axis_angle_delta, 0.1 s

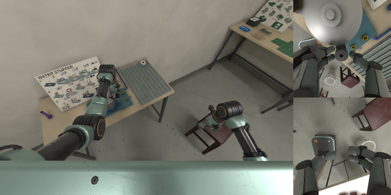R 351 -347 970, 1 1 -100, 7 -100 0, 26, tips 0 -22 130, 12 21 131, -12 21 131. L 588 210 957, 0 0 -100, 96 -27 0, 35, tips 0 27 146, 12 -26 147, -12 -25 146. Base. Head 0 57. Camera 123 -1 1654, 54 0 -84, 0 -100 0

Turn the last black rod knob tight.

right position: 0.0 0.0 0.0; rotation: -0.83 -0.56 0.01 0.1; gripper: 2.6; thumb: 0.0 -0.1 0.1; index: 0.0 0.0 0.0; middle: 0.0 0.0 0.0
left position: 0.0 0.1 0.0; rotation: 0.19 0.32 -0.93 0.2; gripper: 3.3; thumb: 0.0 -0.2 0.0; index: 0.0 0.2 0.0; middle: 0.0 0.1 0.1
base: 0.0 0.0 0.0
